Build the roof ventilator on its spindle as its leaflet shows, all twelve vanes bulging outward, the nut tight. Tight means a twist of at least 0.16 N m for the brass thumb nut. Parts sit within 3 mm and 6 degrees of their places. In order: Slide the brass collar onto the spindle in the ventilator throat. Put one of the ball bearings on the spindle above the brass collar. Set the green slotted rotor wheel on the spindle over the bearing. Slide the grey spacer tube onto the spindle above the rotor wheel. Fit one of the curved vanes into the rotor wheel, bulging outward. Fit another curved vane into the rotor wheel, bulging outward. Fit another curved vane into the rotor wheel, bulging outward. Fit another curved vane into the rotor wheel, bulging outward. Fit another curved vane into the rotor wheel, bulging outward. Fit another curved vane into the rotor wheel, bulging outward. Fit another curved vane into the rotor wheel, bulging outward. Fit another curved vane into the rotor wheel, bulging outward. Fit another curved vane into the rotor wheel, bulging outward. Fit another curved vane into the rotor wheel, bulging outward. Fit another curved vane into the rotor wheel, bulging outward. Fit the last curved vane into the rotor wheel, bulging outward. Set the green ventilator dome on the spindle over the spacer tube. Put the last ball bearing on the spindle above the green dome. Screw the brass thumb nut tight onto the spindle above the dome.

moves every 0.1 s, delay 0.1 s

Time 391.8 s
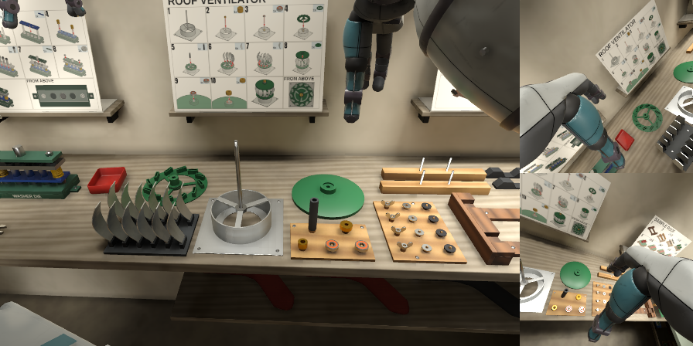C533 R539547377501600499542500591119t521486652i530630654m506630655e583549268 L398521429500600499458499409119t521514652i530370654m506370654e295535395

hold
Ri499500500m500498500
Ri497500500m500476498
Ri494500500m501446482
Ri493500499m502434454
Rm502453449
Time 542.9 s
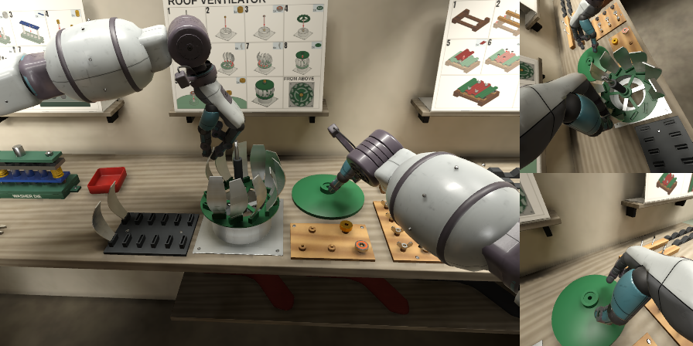C533 R552627430465585540575500566038t521518653i522598654m508554593e587578280 L470597425459591505410460487000t522449653i525433655m509444579e360553393

L509501508500519500500
L510500507500519500500
L510500507501519500500
L510500506501518500500e514499502
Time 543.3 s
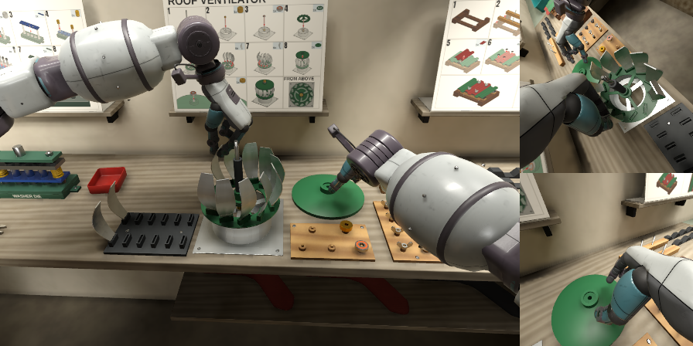C533 R552627431465585540575500566038t521518653i522598654m508554593e587578280 L474598429462591516409460511000t522449653i525433655m509444579e365555394

L506500504500511500500e509497501
L502499502500504500500e503498500
Le500501500
hold
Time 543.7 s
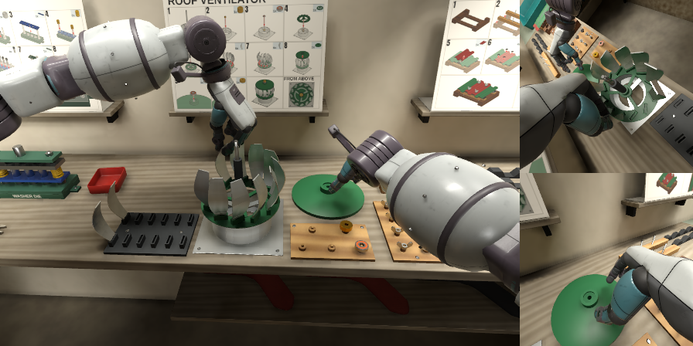C533 R552627431465585540575500566038t521518653i521598654m508554593e587578280 L477598430464591522412460524000t522449653i525433655m509444579e369555395

hold
hold
L502500501500503500500t501492497i501508497
L503500501500505500500t500497499i500503499
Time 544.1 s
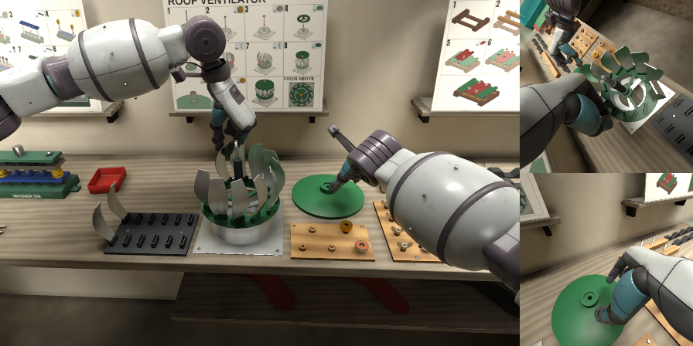C533 R552627431465585540575500566038t521518653i522598654m508554593e587578280 L476598430464591522412460524000t522449653i525433655m509444579e369555395

L503500501500504500500t500501500i500499500
hold
Lt500501500
Lt500501500i500499500
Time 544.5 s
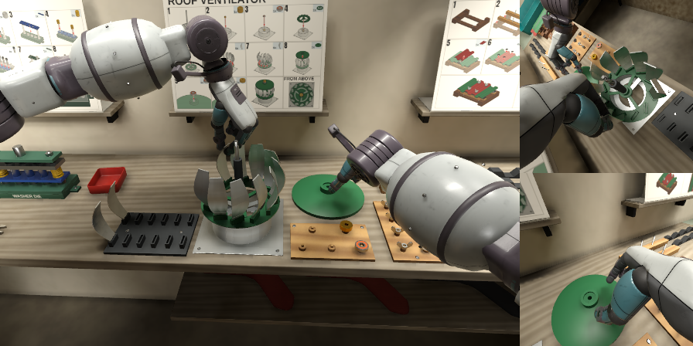C533 R552627430465585540575500566038t521518653i522598654m508554593e587578280 L477598431465591523413460528000t521451653i525431655m509444579e370556395

Lt501503500i500497500
L500498499t500508500i499493500m500501504
L503488498t500509500i499493500m500501508
L503476496m500501508
L491473493500495501500m500500505
